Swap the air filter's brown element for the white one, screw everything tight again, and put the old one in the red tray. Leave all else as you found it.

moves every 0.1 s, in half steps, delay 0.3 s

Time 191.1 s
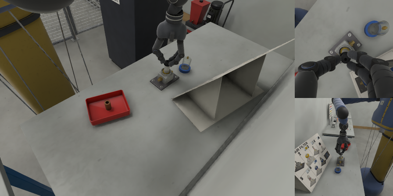C551 R526613401500600500600500492015t500482676i515519678m485519678e468505314

R498500499500494500500t500494500i500507501m500506500e498512499
R498498499500466500500m500503500e498510499
R499498502500430500500i500503500
R501496502500410500500t500498500
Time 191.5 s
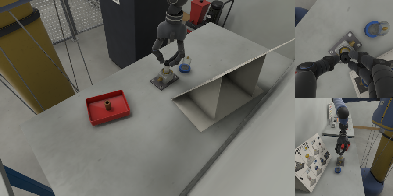C551 R526613401500600500600500494023t500477676i515523678m485523678e469502314

R501498502498404499500e510466509
R502498501498404499500
R501496502500404500500
R501496502502404501500e508466509
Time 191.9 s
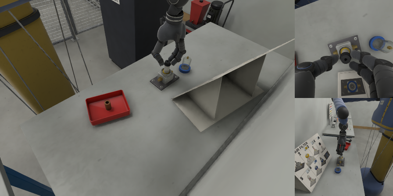C551 R527614400500600500585500552029t500474676i515525678m485525678e470498315

R502498501500402500500
R501498502500402500500
R501498504500400500500
R501498502500400500500
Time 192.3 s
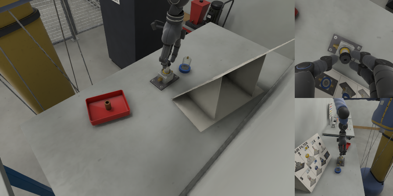C551 R527613400500600500528500596029t500473676i515525678m485525678e471490317

R503496503500400500500e510454517
R501498504500400500500
R500496506500400500500
R501498504500400500500e507460519
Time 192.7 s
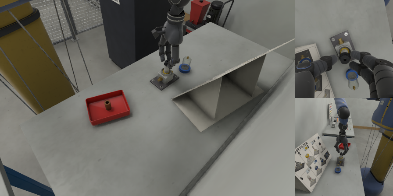C551 R528614400500600500455500589029t500473676i515525678m485525678e473482320

R501498504500400500500
R500496506500400500500e507458525
R498498506500400500500
R499496504502398501500e507454533
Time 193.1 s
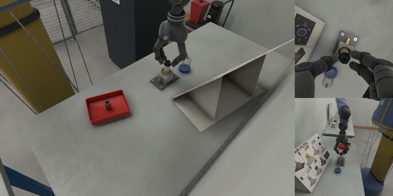C551 R528613401500600499406500534029t500473676i515525678m485525678e475472325

R498498506502398501500
R498498506500396500500
R496498505500396500500
R497496503500394500500e503454538
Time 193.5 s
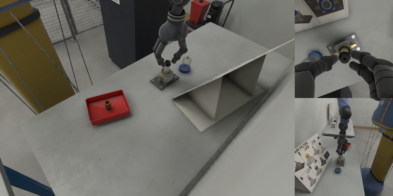C551 R528613401500600500409499459029t500473676i515526678m485525678e476461332

R497498503502396501500
R498496501502396501500
R496496501500396500500e503458549
R498498501501416498500
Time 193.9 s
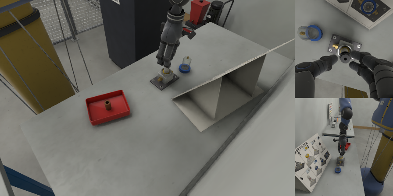C551 R528613402500600499466499406029t500473676i515526678m485525678e477452341

R497498503500458500500
hold
R498498501500500500500
hold
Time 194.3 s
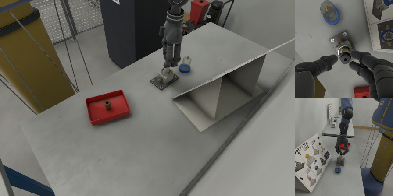C551 R528613402500600499523499403029t500473676i515526678m485525678e477444349

R499498502t500505500i500495500m500496500
Re501514488
Rm500496500
R498498501500502500500t500505500i500495500m500496500
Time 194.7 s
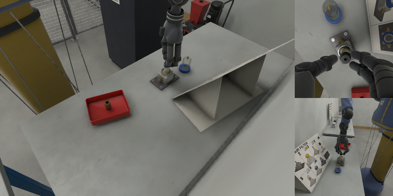C551 R528613402500600499524499403028t500474676i515525678m485524678e477444349

Ri500495500m500496500
R499498502500502500500t500504500i500495500m500495500
Rt500499500i500499500m500499500
R497498503500502500500t500505498i500496498m500497498
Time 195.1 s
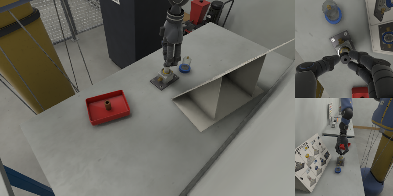C551 R528613402500600499523500403017t500480676i515520678m485520678e477445347

Rt500510496i500493497m500493497
R499498504500502500500i500492497
R499498502500522500500t500510496i500491497m500492498
R499496502500562500500t500508497i500492497m500493498
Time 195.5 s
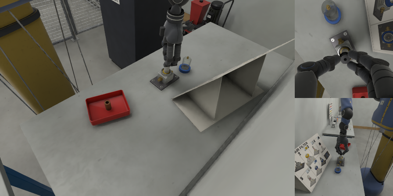C551 R528613402500600500522500402015t500482676i515519678m485519678e477446347

R501498502500594500500
R501498502500604500500t500510496i500491497m500492497
R499498502500606500500t500512495i500489496m500491496
R499498502500606500500m500490496e496552457
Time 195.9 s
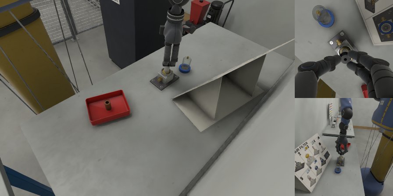C551 R528613402500600500481500402014t500482676i515519678m485518678e477451341

R499496502498606499500t500513495
R499496502498606499500
R499498502500604500500
R498498499500604500500e494548471
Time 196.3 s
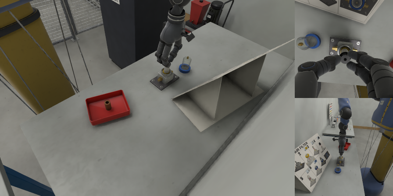C551 R528613402500600500417500445014t500482676i515518678m485518677e476462332

R498496501500604500500
R498496501498600499500
R498496501500600500500
R498498501500600500500
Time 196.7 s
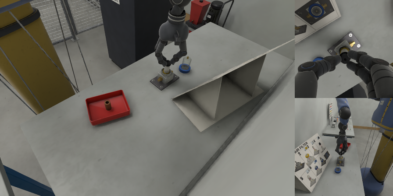C551 R528613401500600500402500519014t500482676i515518678m485518677e475472325

R498498501500600500500
R496496501498602499500e495538488
R495496503498600499500
R497498503498600499500
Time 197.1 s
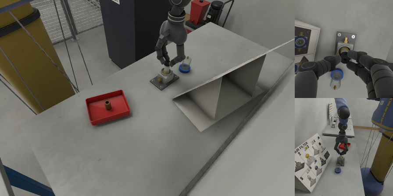C551 R528614400500600500442500581014t500482676i515518678m485518677e473483319

R497498503500600500500e493540490
R497496503500600500500
R496496505499598502500
R496496505499598502500
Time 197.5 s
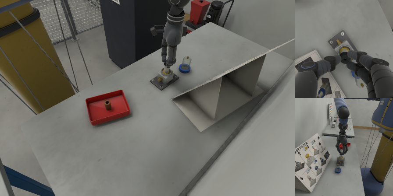C551 R528614400500600500514500599014t500482676i515518678m485518677e471491316

R496496505498596499500e496530499
R496496505498596499500
R498496506500596500500
R498496506500596500500
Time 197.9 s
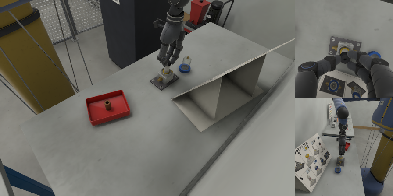C551 R527614400500600500577500564014t500482676i515518678m485518677e470499315

R499496504500586500500e496526501
R499496504500552500500
hold
R499496502499502502500t500511496i500491497m500493498
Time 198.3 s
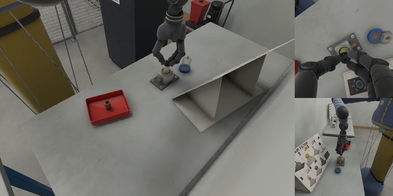C551 R527614401500600500600500500014t500482676i515518678m485518677e468506315

Rt500508496i500493497m500494498
R499496502500500500500
Rt500506498i500495498m500496499
Rt500502500i500498500m500499500e504486501
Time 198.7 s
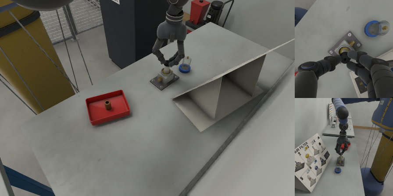C551 R527614401500600500600500492014t500482676i515518678m485518678e468506315

Rt500499500i500501500m500501500e507474504
R499496502500498500500t500498500i500502500m500502500e505478504
R499498502500496500500t500497500i500504500m500504500e503486503
R499500504500496500500t500495500i500505500m500505500e500500500
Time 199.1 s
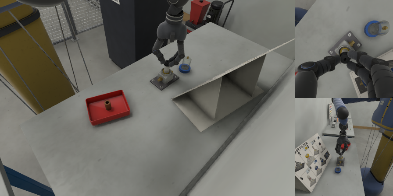C551 R527614401500600500600500492016t500481677i515519678m485519678e469503315

R498498501500488500500t500495500e500508500
R498498501500454500500t500496500m500503500
R500498500500420500500
R500498500500406500500
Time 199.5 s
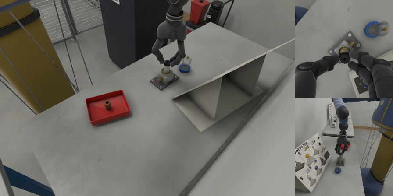C551 R527614401500600500600500497025t500476677i515524678m485523678e469502315

R501496502500404500500
R501498502500404500500e508464509
R501498502500404500500
R501496502500404500500
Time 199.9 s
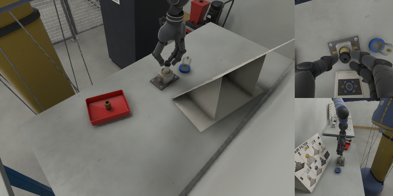C551 R527614400500600500581500559028t500474677i515525678m485525678e470497315

R501498502500404500500
R501496502500402500500
R501498502500400500500
R501496502501398498500e508452517
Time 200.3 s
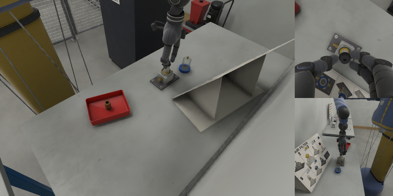C551 R528613400500600500521500598028t500474677i515525678m485525678e472489318

R501498504500400500500
R501496504500400500500
R501498504500402500500e507460519
R501498504500400500500
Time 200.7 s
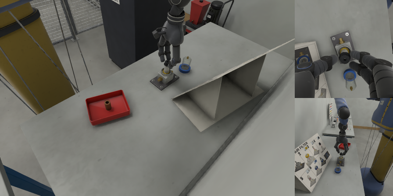C551 R528613401500600500448500585028t500474677i515525678m485525678e474479321

R500498506500398500500
R498498506500398500500e507460527
R499496504500396500500e506450531
R498496506502394501500
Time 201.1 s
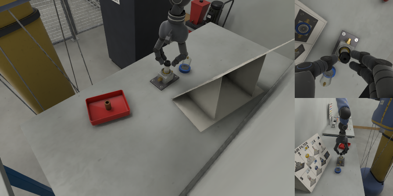C551 R528614401500600499404500526028t500474677i515525678m485525678e475470327

R498498506502396501500
R496498505500396500500e506458537
R497498503500396500500e506452545
R497498503500396500500
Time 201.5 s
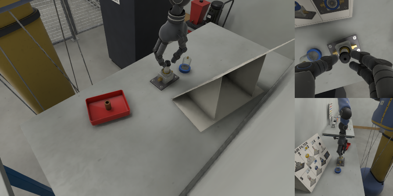C551 R528614402500600500414499450028t500474677i515525678m485525678e477460334

R498498501500394500500
R495496503502394501500
R496496501502400501500e501462546
R498498501500436500500
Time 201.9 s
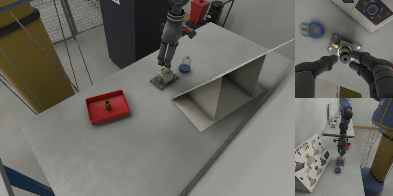C551 R528614402500600499476499403028t500474677i515525678m485525678e478449344

R498498501500476500500
R498498501
hold
hold
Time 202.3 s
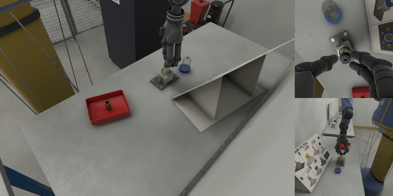C551 R527614402500600499524499403028t500474677i515525678m485525678e478443351

hold
Rt500505500i500494500m500495500e501512488
R499498502500502500500e502520480
Rt500505500i500494500e500522477
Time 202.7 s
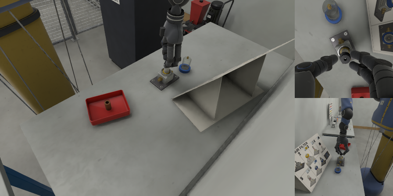C551 R528614402500600500524500403028t500474677i515525678m485525678e478443351

R498498501500502500500t500505500i500494500m500495500
Rt500505500i500494500m500495500
R499496504500502500500t500502500i500499499m500495500e501500502
R499498504500504500500t500503499i500496498m500498499e502500507
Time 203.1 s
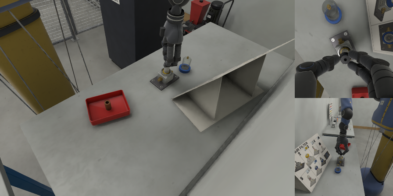C551 R528614402500600500523500403017t500480677i515519679m485520678e477446347

R499498504500510500500t500508497i500492497m500495498
R499498504500544500500t500511495i500489496m500492496
R499498502498584499500t500511495i500488496m500491496
R501498502500604500500t500512495i500487495m500489496
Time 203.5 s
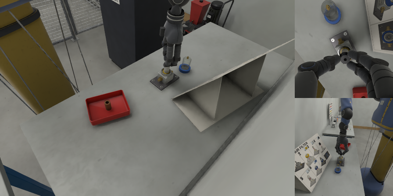C551 R528614402500600500519500402015t500481677i515518679m485519678e477445348

R501498502500606500500t500514494i500486495m500489496
R499498502500606500500e498552458
R499498502500608500500
R499498502500606500500
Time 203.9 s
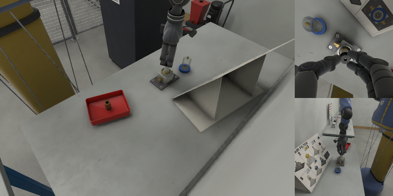C551 R528614402500600500452500412014t500482676i515518679m485518678e477454338

R499496502500606500500e494552463
R498496501500606500500
R498496501501604498500
R498496501501602498500e493550473
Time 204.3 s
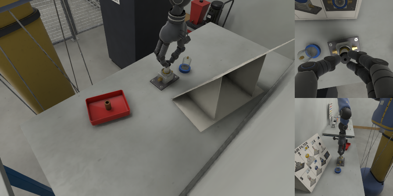C551 R529614401499600500404499473014t500482676i515518679m485518678e476465330

R498496501500600500500
R498496501500600500500
R498496501498602499500
R498496501498602499500
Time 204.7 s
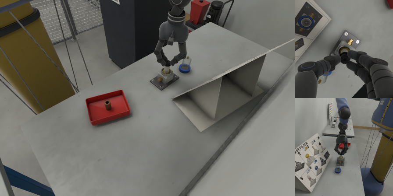C551 R528614401500600500412500547014t500481676i515517679m485518678e474475323

R497496503500602500500e496544486
R497496503500600500500
R497496503498600499500e493536490
R497496503498602499500
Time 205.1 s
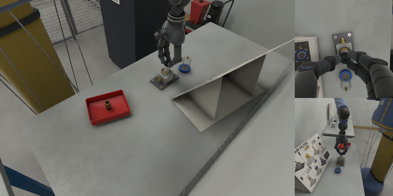C551 R528614400500600500469500595014t500482676i515517679m485518678e472485319

R497496503498600499500
R497496503500598500500e495536494
R497496503500596500500
R497496503499594502500
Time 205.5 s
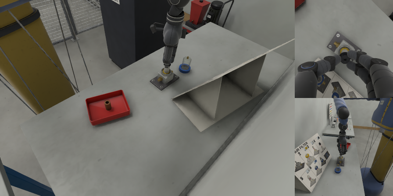C551 R527614400500600500543500590014t500482676i515518679m485518678e470493316

R499496504499596502500
R498496506498596501500e498530506
R499496504498594499500
R499496504500568500500
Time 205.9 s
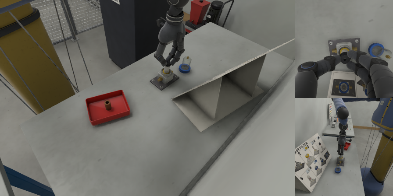C551 R527614401500600500592500539014t500482676i515517679m485518678e469501315

hold
Rt500513495i500487495
Rm500490496
Rt500512495i500488495
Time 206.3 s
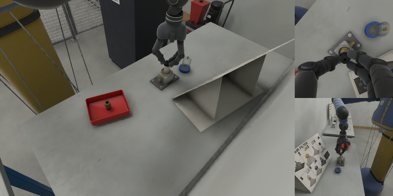C551 R527614401500600500600500492014t500482676i515517679m485518678e468506314

Rt500506498i500495498m500496498e505490506
Rt500499500i500501500m500501500e507480506
Rt500498500i500502500m500502500e507472504
Rt500497500i500503500m500503500
R498498501500496500500t500497500i500504500m500504500
